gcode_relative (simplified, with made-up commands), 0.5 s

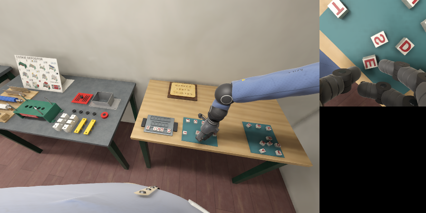R 573 -108 55, 1 -1 -100, 81 -59 1, 11, tips 0 -30 176, 15 18 178, -15 -11 160. Base. Camera 130 22 796, 60 22 -77, 34 -94 0

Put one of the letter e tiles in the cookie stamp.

G91 G1 X-0.3 Y0.1 Z-21.0 A0.0 B0.1 C-2.1 S11.0
